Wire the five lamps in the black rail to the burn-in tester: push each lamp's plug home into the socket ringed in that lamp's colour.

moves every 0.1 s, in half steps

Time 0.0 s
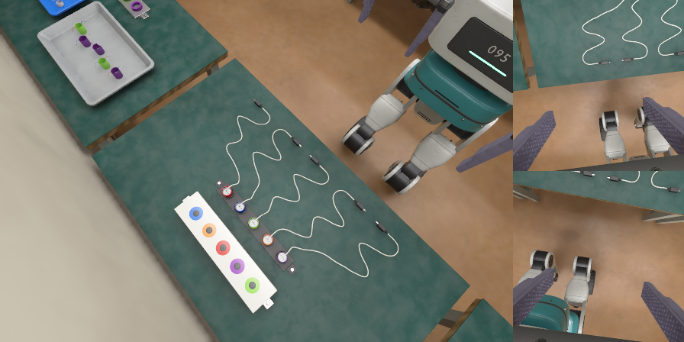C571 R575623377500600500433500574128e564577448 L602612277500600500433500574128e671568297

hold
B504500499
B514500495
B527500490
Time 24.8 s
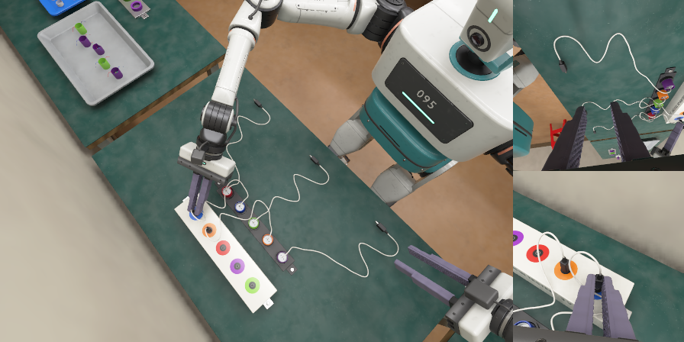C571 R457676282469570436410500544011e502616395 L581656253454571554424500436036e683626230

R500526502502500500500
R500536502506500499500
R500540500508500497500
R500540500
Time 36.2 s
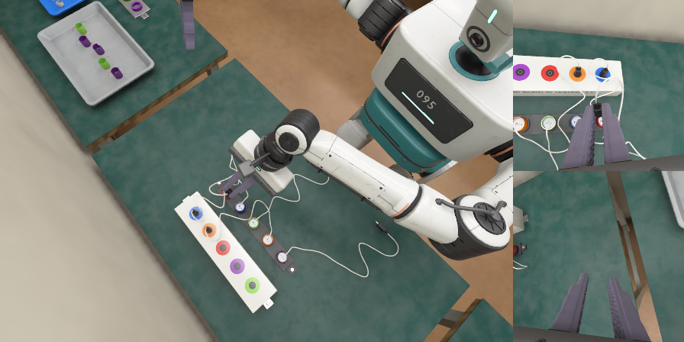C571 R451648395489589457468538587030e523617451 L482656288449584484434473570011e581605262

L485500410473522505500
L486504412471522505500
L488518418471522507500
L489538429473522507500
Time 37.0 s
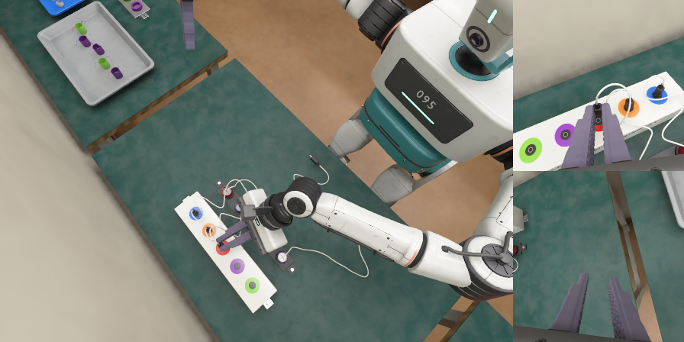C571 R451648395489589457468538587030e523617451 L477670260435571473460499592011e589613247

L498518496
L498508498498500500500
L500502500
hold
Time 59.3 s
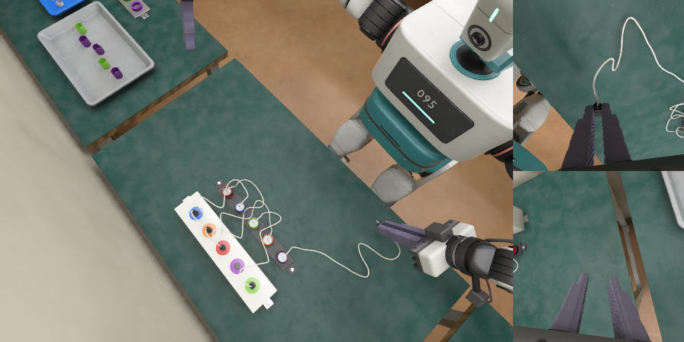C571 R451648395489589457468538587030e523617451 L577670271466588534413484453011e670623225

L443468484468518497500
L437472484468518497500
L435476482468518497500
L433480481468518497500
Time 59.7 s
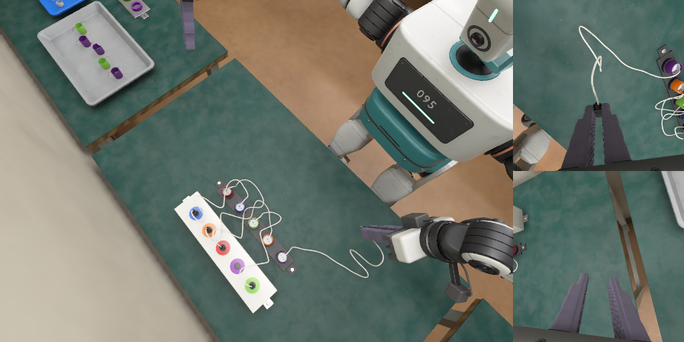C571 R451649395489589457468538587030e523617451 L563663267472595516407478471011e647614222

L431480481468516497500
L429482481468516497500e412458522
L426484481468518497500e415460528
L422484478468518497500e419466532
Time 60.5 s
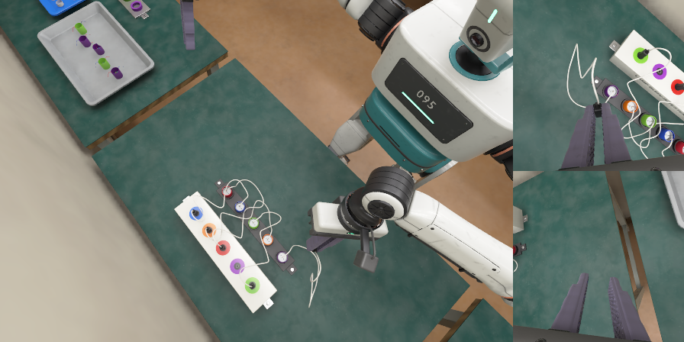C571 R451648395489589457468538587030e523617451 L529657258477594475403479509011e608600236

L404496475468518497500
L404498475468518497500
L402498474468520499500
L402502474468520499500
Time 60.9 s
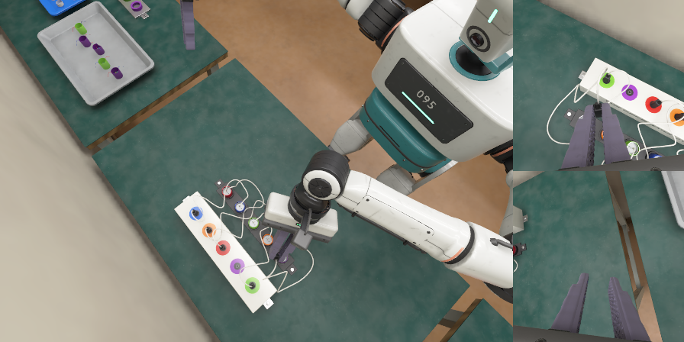C571 R451649395489589457468538587030e523617451 L507656253475586456405486527011e591600250

L410520475468518499500
L420538478468518499500
L439556486472516499500
L461568492480512498500
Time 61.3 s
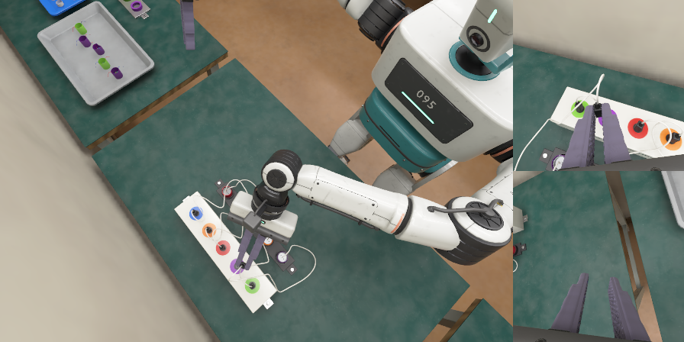C571 R451649395489589457468538587030e523617451 L491661249471576442408495540011e580607263

L478558494488508499500
L490538497494506499500
L496520500496504500500
L498510500
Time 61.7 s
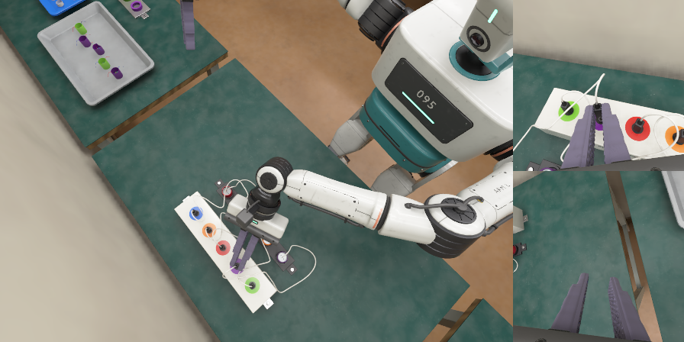C571 R451648395489589457468538587030e523617451 L486672248468571437411500545011e577612264

hold
hold
hold
hold
L500504500
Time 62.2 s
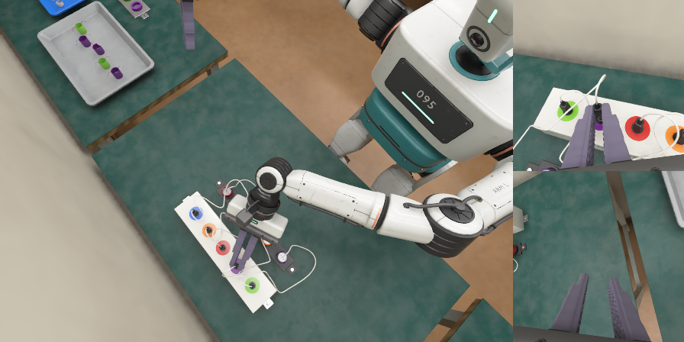C571 R451649395489589457468538587030e523617451 L486672248468571437411500545011e577612265

L500508500
L500510502
L500510502
L500510500
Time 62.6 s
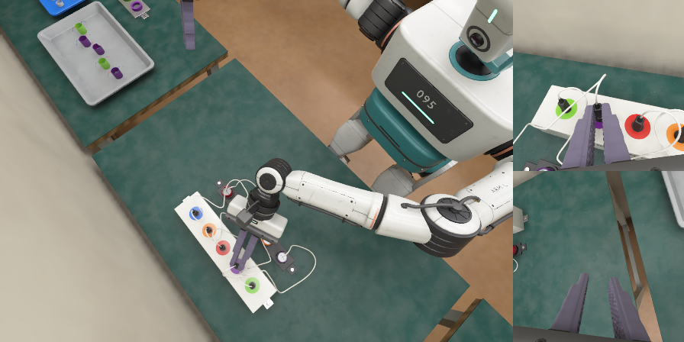C571 R451649395489589457468538587030e523617451 L486674248468571437411500545011e577613265

L500510500
L500512500
L500516500
L502524500504500498500
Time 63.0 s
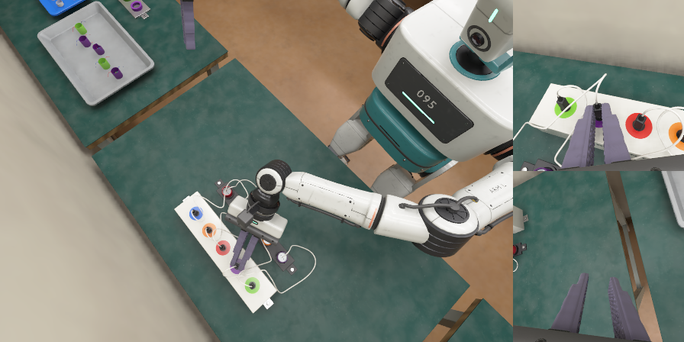C571 R451648395489589457468538587030e523617451 L486676248468570436411500545011e577614265

L500532500
L500536500506500497500
L500534500
hold
hold
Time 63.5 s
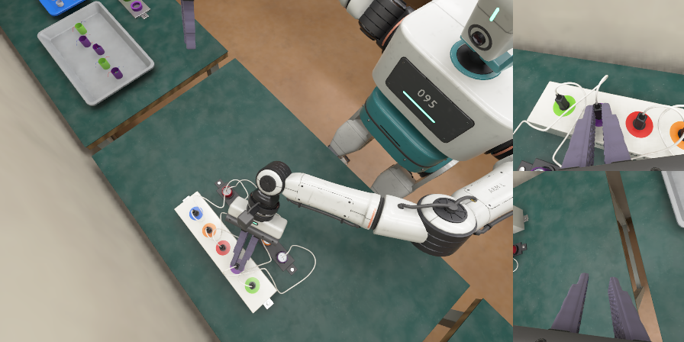C571 R451648395489589456468538587030e523617451 L486678248468570437411500545011e577615265

L500520500
L500508500502500498500
L500500500
L500494500500502500500
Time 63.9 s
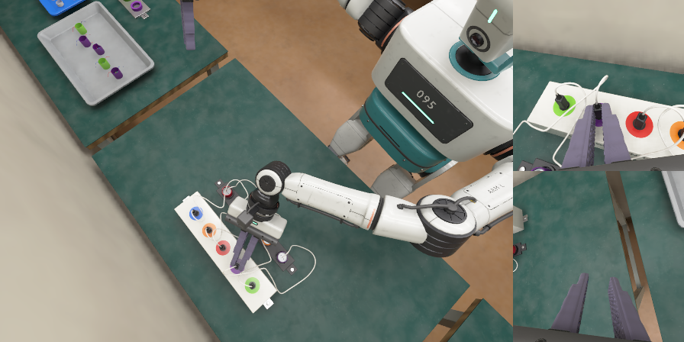C571 R451649395489589457468538587030e523617451 L486678248468571437411500545011e577615265

hold
hold
L500494500500498500519
hold
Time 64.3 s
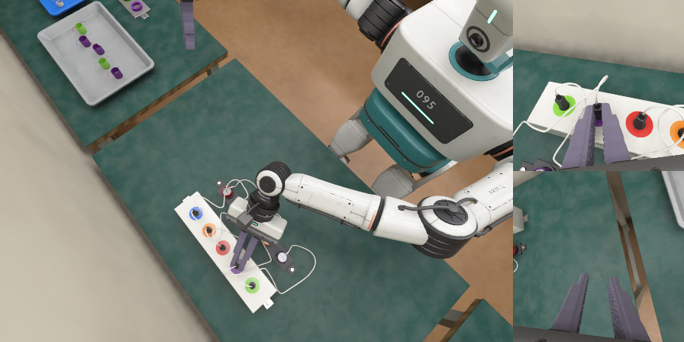C571 R451649395489589457468538587030e523617451 L486678248468571437411500545011e577615265

L500494500498500502500
hold
hold
hold
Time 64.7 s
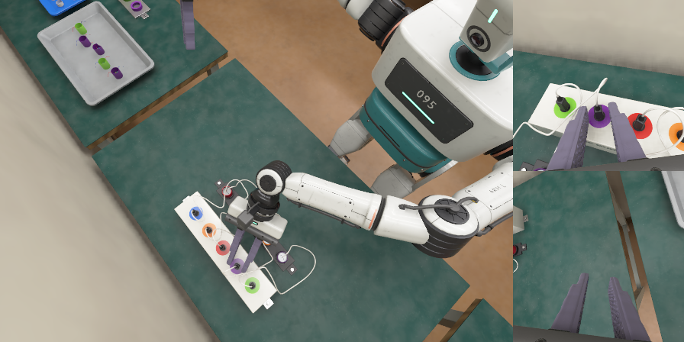C571 R451648395489589457468538587030e523617451 L486676248468570437411500545030e577614265

L502500502
L505486511
L510468521
L519446536
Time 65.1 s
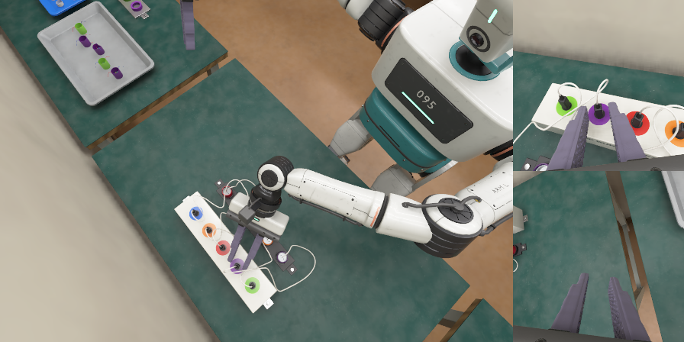C571 R451649395489589457468538587030e523617451 L487673250468570437411500545030e577612265

L524428546
L527416553
L527414555
L523418550
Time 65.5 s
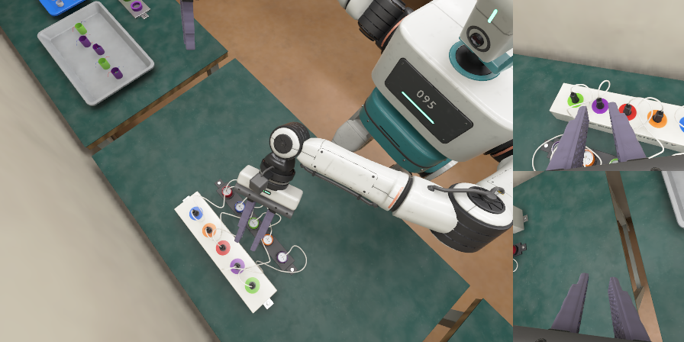C571 R451649395489589457468538587030e523617451 L493655262467570437411500545030e580601267

L522426544
L517444532
L510466521
L503484508
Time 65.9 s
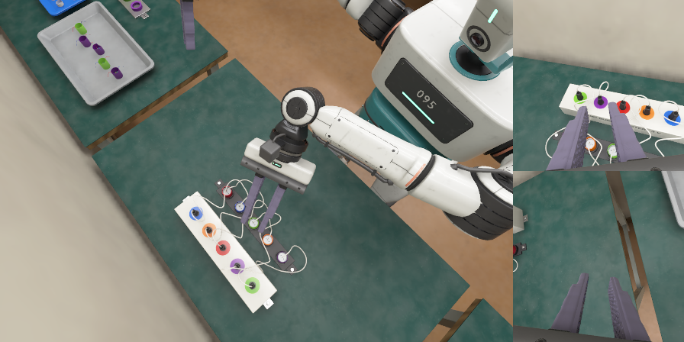C571 R451649395489589457468538587030e523617451 L497642269468570437411500545030e582594271

L500496502
hold
hold
hold
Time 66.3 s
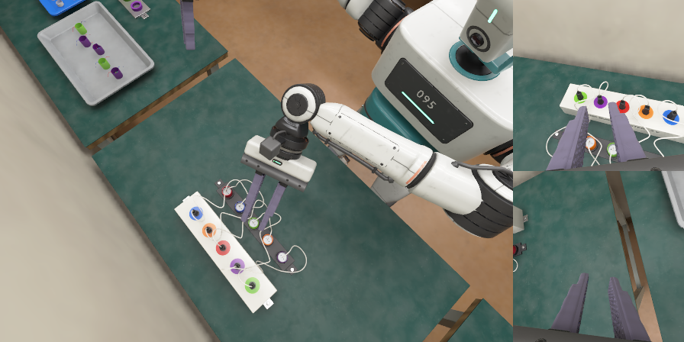C571 R451649395489589457468538587030e523617451 L497642269468570437411500545030e582594271

hold
hold
hold
hold
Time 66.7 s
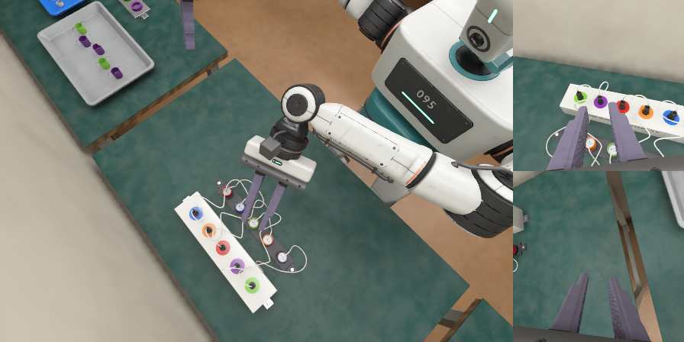C571 R451649395489589457468538587030e523617451 L497642269468570437411500545030e582594271

done
